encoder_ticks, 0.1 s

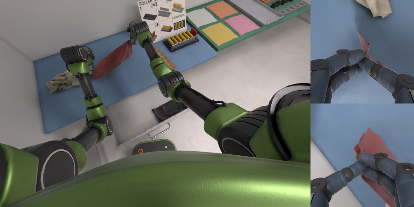R joints -18 50 55 -2 -38 -161, 857 49 973, 39 30 -87, -91 -3 -42, 0, tips 0 -4 140, 12 5 143, -12 7 144. L joints 7 22 111 4 -79 161, 655 308 972, 24 19 -95, 96 -17 21, 0, tips 0 4 141, 12 -6 144, -12 -5 144. Torso joints 561. Base. Head -9 66. Camera 95 -7 1544, 40 -6 -91, -15 -99 0
1846,2615,2670,2020,1619,218,0,0,-4,140,12,5,143,-12,7,144,2129,2297,3306,2091,1149,3876,0,0,4,141,12,-6,144,-12,-5,144,561,0,0,2048,1951,2797

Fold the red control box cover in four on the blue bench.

1855,2566,2744,2030,1579,201,0,0,13,130,12,-10,135,-12,-10,136,2113,2256,3340,2086,1149,3879,0,0,-16,129,12,10,136,-12,12,135,561,0,0,2048,1951,2797
